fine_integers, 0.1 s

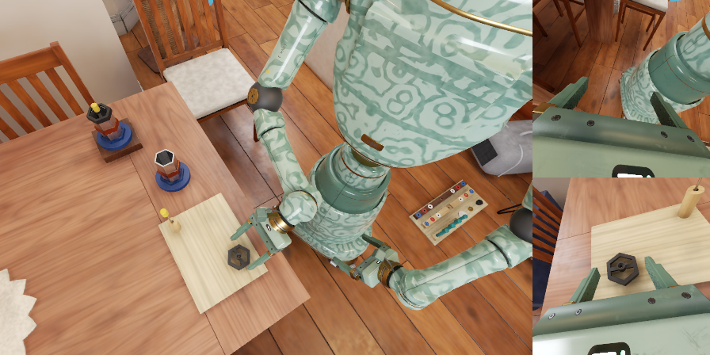R 529 -105 785, 75 -27 -60, -34 -94 0, 80. L 308 127 701, -21 -74 -64, -96 27 0, 110. Base. Camera 666 28 1544, -40 -26 -88, -62 78 5
52912,-10498,78500,26391,-4548,13181,7967,30757,12718,70063,14255,-18814,6654,11000,0,0,0

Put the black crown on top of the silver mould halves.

53845,-10822,77186,26402,-4547,13175,7968,30764,12717,70059,14253,-18816,6656,11000,5,-22,-1
